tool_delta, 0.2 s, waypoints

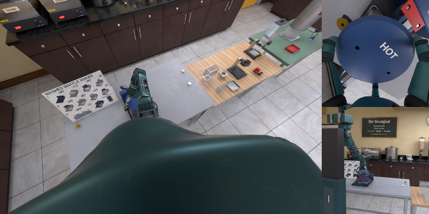R -188 740 415, -2 100 0, 73 2 68, 148, tips 0 -93 147, 81 47 146, -81 47 146. Base. Camera 904, 0 90 43, 100 0 0

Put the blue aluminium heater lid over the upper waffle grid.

R499499510500500500500t500544508i464465508m532469509 B500500500
